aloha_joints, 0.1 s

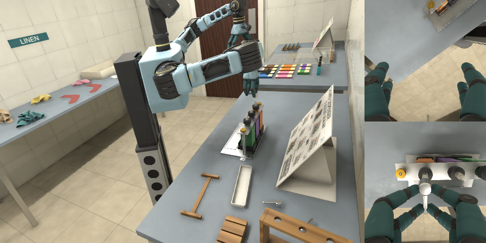R joints 99 2 -99 81 -78 83 18, 431 73 227, -4 0 -100, -51 -86 2, 14, tips 18 -15 129, 19 15 130, -19 9 128, -19 -8 128. L joints 122 61 -97 102 -70 107 -116, 438 288 401, 0 0 -100, -93 -36 0, 112, tips 19 66 131, 19 -67 131, -19 -66 131, -19 66 131. Torso joints 756. Base. Camera 153 -1004 686, -7 89 -46, 99 -1 -17
[2.130, 1.065, -1.695, 1.779, -1.230, 1.869, -2.028, 1.00, 0.019, 0.066, 0.131, 0.019, -0.067, 0.131, -0.019, -0.066, 0.131, -0.019, 0.066, 0.131, 1.724, 0.036, -1.729, 1.405, -1.357, 1.450, 0.310, 0.13, 0.018, -0.015, 0.129, 0.019, 0.015, 0.130, -0.019, 0.009, 0.128, -0.019, -0.008, 0.128, 0.756, 0.000, 0.000, 0.000]

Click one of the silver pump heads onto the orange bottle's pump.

[2.130, 1.067, -1.695, 1.781, -1.230, 1.869, -2.028, 1.00, 0.019, 0.066, 0.131, 0.019, -0.067, 0.131, -0.019, -0.066, 0.131, -0.019, 0.065, 0.131, 1.706, 0.035, -1.741, 1.394, -1.364, 1.438, 0.299, 0.00, 0.018, 0.014, 0.112, 0.019, -0.028, 0.095, -0.019, -0.028, 0.097, -0.019, 0.028, 0.098, 0.756, 0.000, 0.000, 0.000]
